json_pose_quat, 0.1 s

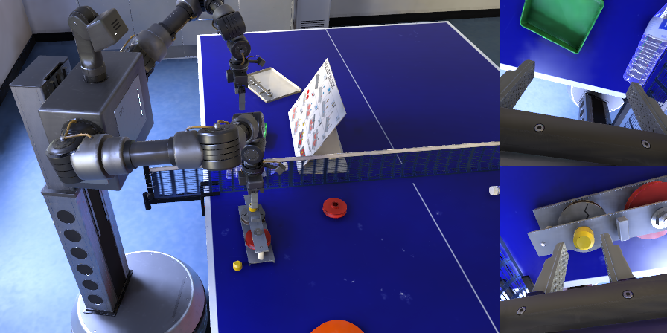R 499 -27 106, 0 0 -100, 26 -96 0, 40. L 401 378 236, -1 0 -100, 27 -96 0, 110. Camera 642 -1153 1160, -10 77 -63, 99 12 -1
{"right": {"position": [0.499, -0.027, 0.106], "rotation": [0.000, 0.991, 0.133, -0.001], "gripper": 0.040}, "left": {"position": [0.401, 0.378, 0.236], "rotation": [0.000, 0.990, 0.138, -0.003], "gripper": 0.110}}

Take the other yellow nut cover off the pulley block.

{"right": {"position": [0.498, -0.027, 0.102]}}
